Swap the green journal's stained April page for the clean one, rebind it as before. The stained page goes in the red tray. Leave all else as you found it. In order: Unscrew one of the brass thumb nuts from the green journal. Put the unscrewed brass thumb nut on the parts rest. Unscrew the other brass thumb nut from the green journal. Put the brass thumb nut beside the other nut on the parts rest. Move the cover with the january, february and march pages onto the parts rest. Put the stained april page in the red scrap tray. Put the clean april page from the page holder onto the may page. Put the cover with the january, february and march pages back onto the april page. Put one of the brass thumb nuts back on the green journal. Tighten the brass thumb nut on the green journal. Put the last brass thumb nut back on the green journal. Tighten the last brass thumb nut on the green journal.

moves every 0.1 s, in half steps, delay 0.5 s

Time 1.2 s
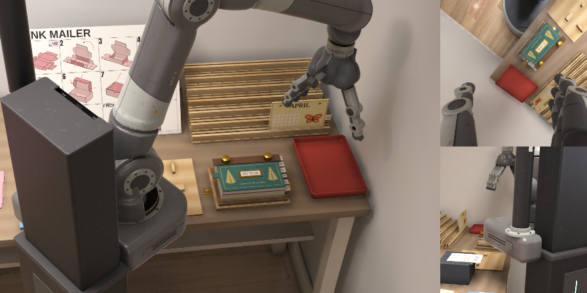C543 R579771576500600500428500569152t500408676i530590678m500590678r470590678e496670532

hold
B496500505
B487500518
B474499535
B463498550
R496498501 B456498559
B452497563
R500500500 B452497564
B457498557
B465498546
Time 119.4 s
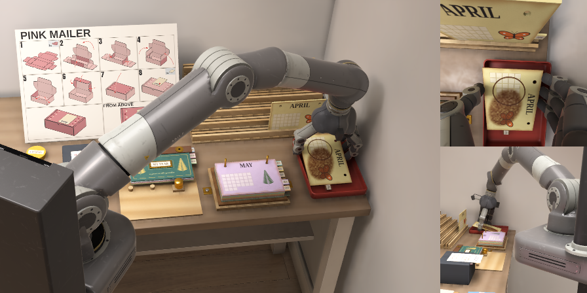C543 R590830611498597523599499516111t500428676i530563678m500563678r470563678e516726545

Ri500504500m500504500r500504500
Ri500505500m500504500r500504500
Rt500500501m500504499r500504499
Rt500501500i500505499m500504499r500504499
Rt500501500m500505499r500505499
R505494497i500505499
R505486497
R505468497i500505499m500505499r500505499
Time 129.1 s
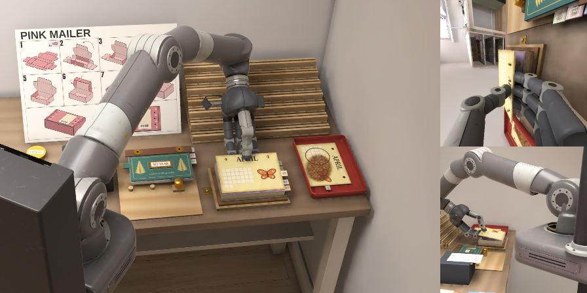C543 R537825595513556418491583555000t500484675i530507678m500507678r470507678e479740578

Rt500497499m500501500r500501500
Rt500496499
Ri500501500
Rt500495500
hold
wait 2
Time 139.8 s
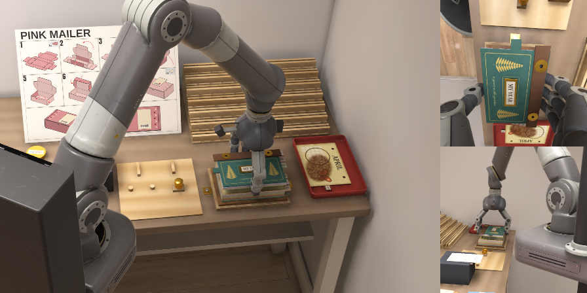C543 R540823580500600502484498599110t500432676i530565678m500565678r470565678e483686535

R503500497
hold
R502500500
R500500500
hold
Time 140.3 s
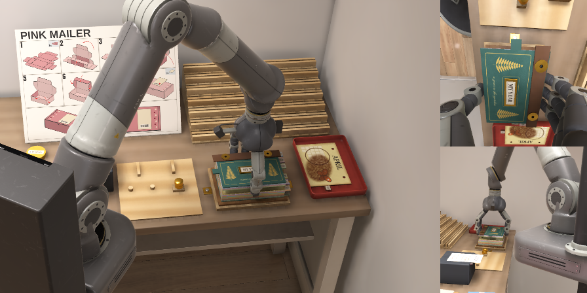C543 R539823580500600502484498599110t500432676i530565678m500565678r470565678e483686535

hold
R498498501
R495500503
R496500499
R499500494
R503500495498500501500
R504502499
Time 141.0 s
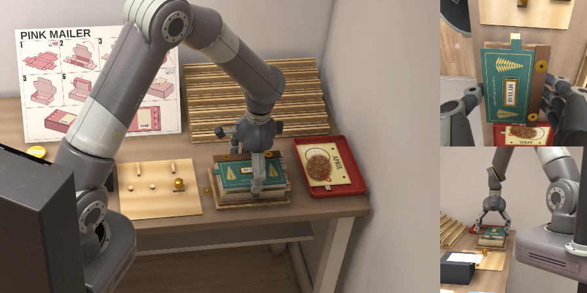C543 R540824580500600502484498599110t500432676i530565678m500565678r470565678e483686536

R503502503500500500500
R501500504
hold
R498500500
hold
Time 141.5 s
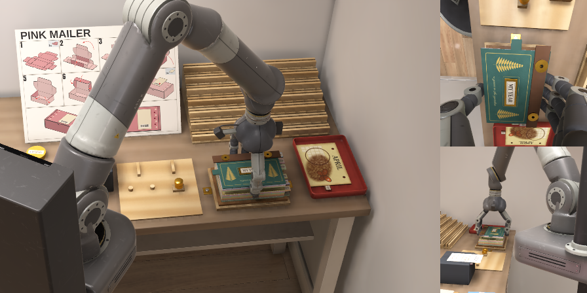C543 R540824579499600501484499599110t500432676i530565678m500565678r470565678e483686536

R500502498
R500504500
R500504500
R500504500
R500504500
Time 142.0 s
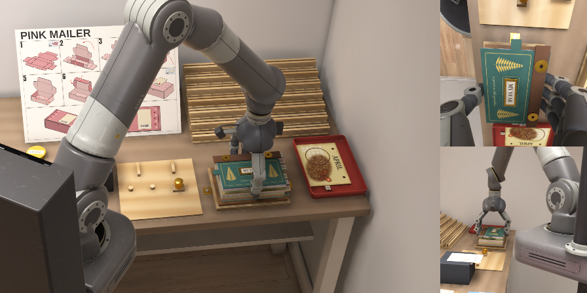C543 R540824580499600501484499599110t500432676i530565678m500565678r470565678e484686536

R500506500
R500504500
R500504500
hold
hold
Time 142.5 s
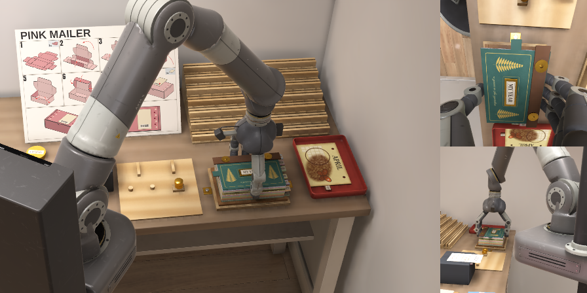C543 R540826580499600501484499599110t500432676i530565678m500565678r470565678e484687537

R500502500t500510501i500494501m500494501r500494501
Rt500503500i500498500m500498500r500498500
Rt500499500i500501500m500501500r500501500
Rt500498500i500502500m500502500r500502500
Rt500497500i500503500m500504500r500504500
Rt500496500i500504500m500504500r500505500
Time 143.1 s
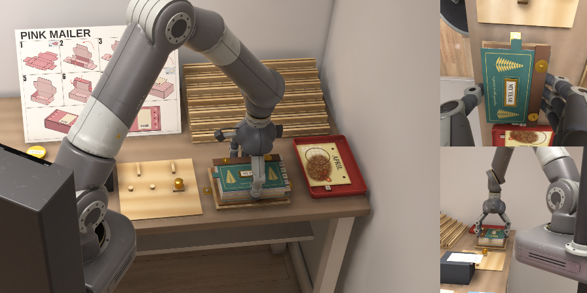C543 R540827580499600501484499599111t500431676i530566678m500566678r470566678e485688537

Rt500495500i500506500m500505500r500505500
hold
Rt500498500
Ri500501500
R500498500
R500490500
R500478500
R498460500
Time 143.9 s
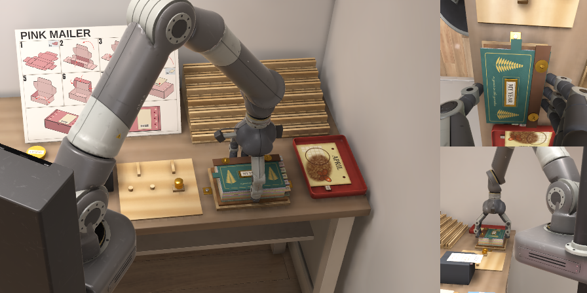C543 R540827580499600501484499599123t500425676i530573678m500572678r470572678e485688537

R498446501
R500452502
R500470502500498500500
R500486502
R500496502500500500500
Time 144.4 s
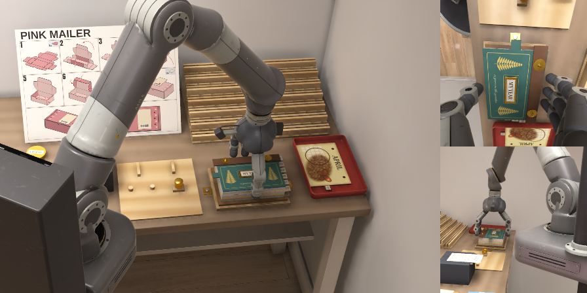C543 R540822580499600501484499599123t500425676i530573678m500572678r470572678e483685535

hold
R500500500
R498500500t500505500i500496500m500496500r500497500
R488500499498500500500t500513500i500488500m500488500r500489500
R476500498t500512500i500488500m500488500r500489500
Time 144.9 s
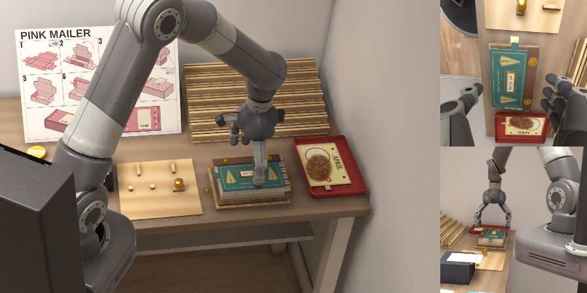C543 R539815580500600501483499599123t500425676i530573678m500572678r470572678e480682532

R460498495498500500500t500509500i500488500m500488500r500489500
R448500492t500505500i500488500m500488500r500489500
R442500493t500504500i500488500m500488500r500488500
R440500492t500506500i500488500m500488500r500488500
R442498493t500508500i500488500m500488500r500488500
R443500491t500510500i500488500m500488500r500488500
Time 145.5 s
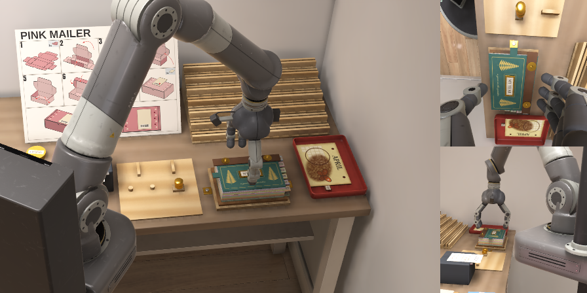C543 R534815580500600500483500599100t500436676i530561678m500560678r470561678e477681531

R442500493t500510500i500488500m500488500r500488500
R442500493t500511500i500488500m500488500r500488500
R442500493t500511500i500489500m500490500r500488500
R442500493t500512500i500495500m500495500r500494500
R444502493t500512500i500496500m500497500r500495500
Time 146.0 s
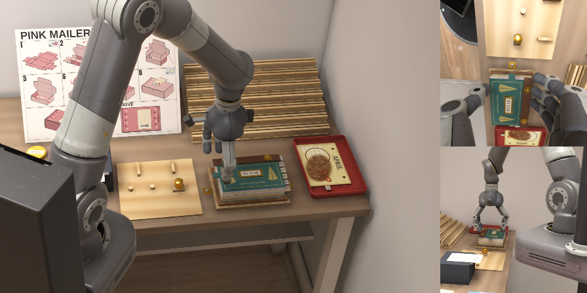C543 R518815578500600500483500599075t500444676i530543678m500542678r470544678e469676527

R446506492t500512500m500498500
R456522494t500502499i500498500m500498500r500497499
R470538495t500508498i500494499m500494499r500494499
R486552499t500502500i500499500m500499500r500499500
R496554501t500508498i500498499m500498499r500497499
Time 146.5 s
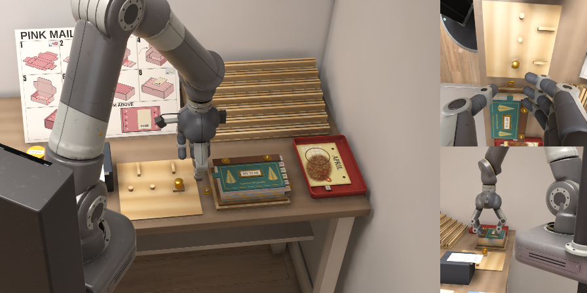C543 R502815576500600500483500599047t500459676i530530678m500530678r470530678e461673523

R500546500t500502501i500502501m500502501r500503501
R500532500
R500518498r500503501
Ri500501500m500501500
hold
